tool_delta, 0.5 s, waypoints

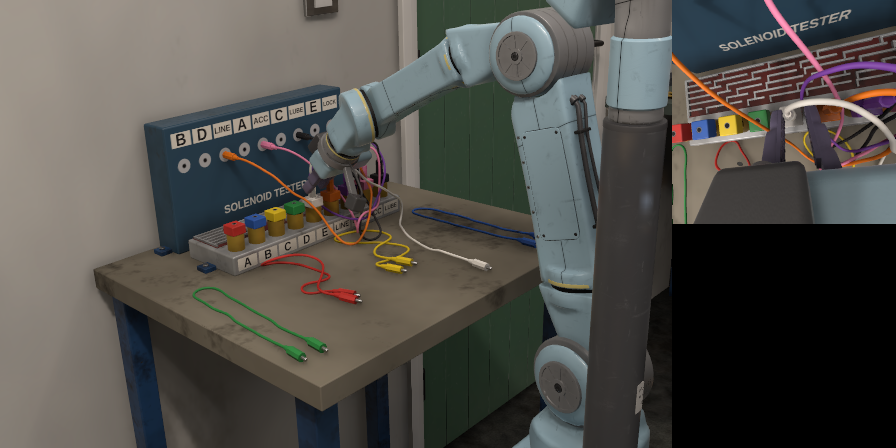R -62 404 1295, -50 72 49, 71 1 70, 21. Camera 504, -2 34 94, 100 5 0

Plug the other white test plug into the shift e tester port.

R486503453500485502500
